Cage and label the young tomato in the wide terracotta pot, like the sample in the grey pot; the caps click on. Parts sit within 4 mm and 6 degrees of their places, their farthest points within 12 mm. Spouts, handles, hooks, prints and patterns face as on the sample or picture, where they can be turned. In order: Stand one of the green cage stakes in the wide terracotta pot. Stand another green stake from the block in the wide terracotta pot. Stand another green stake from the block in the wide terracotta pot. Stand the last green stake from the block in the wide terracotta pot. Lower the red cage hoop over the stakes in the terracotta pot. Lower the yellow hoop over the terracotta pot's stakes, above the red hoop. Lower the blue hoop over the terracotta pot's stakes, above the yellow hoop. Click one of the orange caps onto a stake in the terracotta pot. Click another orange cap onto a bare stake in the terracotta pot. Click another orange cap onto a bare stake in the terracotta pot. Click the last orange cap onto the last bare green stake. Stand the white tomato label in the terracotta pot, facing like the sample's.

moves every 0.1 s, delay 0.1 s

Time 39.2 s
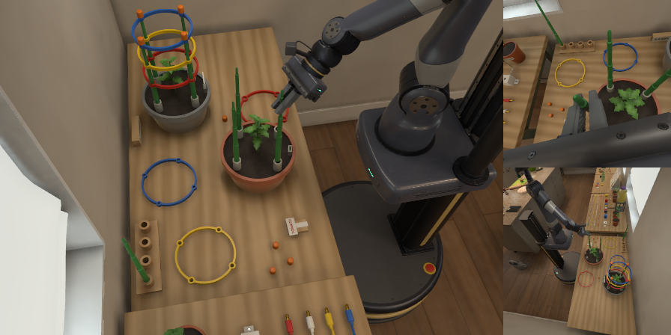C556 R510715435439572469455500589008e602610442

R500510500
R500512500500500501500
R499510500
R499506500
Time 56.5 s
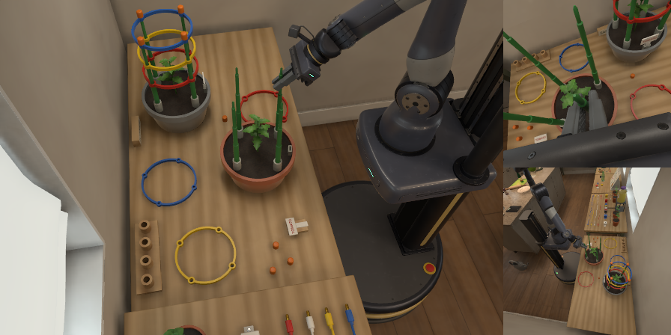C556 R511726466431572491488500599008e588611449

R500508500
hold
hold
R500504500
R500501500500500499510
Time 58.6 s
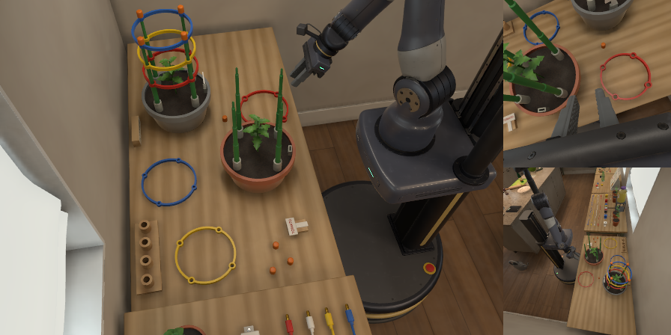C556 R525745491447584495492501600026e579616466

R488538535501500486500
R484538535502498486500
R481535533502496486500
R479535532502495486500
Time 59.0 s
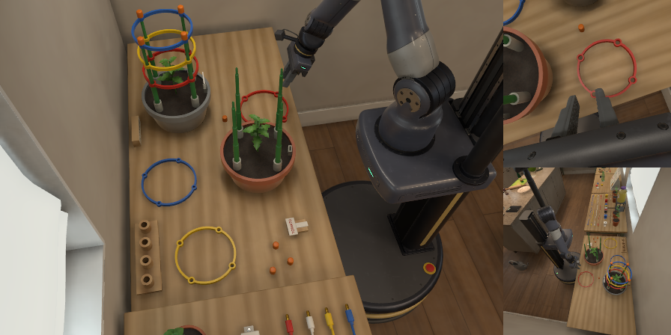C556 R518762506465594496491501600026e564627482

R478534532502495487500
R478534533502495487500
R479534534502496488500
R480534534503497489500
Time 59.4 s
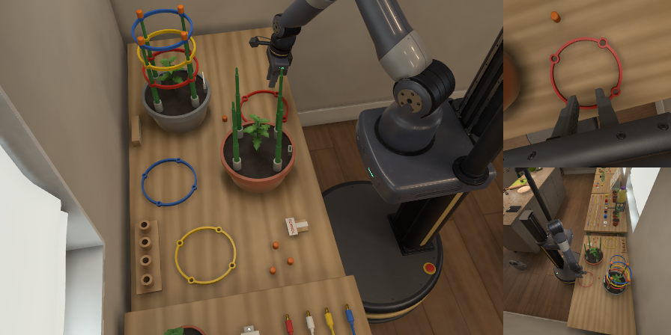C556 R508777520484599496483501598026e550643492

R483534534503498490500
R486532532502499492500
R491526526502499495500
R496518518502499497500
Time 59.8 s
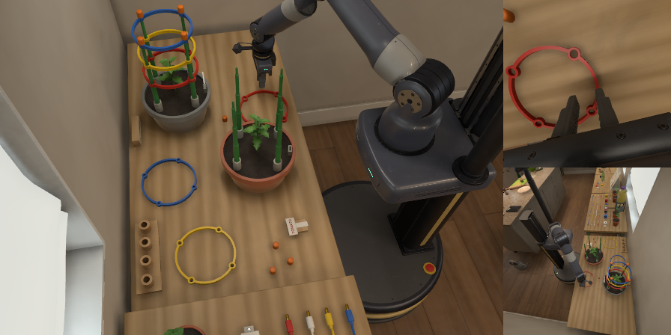C556 R501792535498600499480501598026e540663500

R499509509
hold
hold
hold
hold
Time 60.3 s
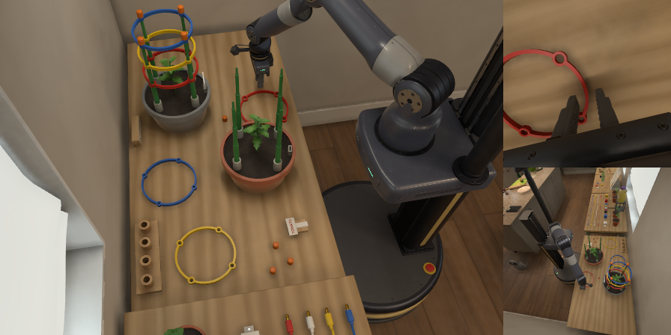C556 R500795538500600500479500598026e538670502

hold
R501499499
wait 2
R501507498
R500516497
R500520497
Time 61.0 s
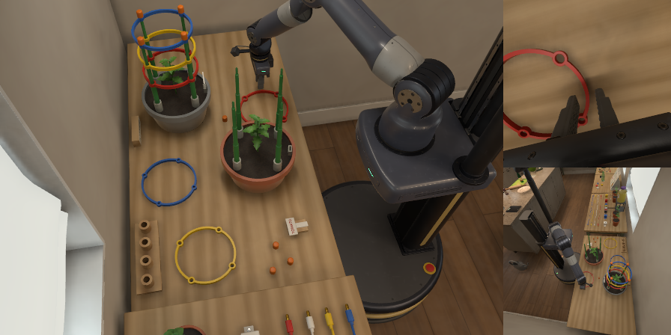C556 R501798537500600500479500598026e538670503

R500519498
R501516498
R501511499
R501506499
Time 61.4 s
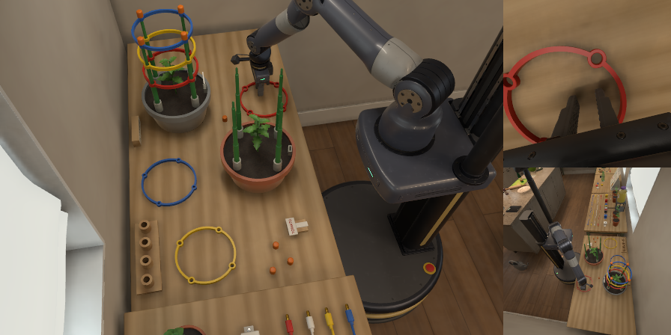C556 R501805537500600500479500598026e536677504

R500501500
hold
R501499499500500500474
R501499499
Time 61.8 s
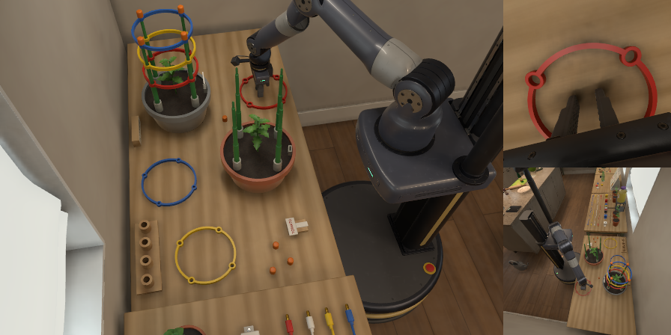C556 R500806537500600500479500598026e536678504

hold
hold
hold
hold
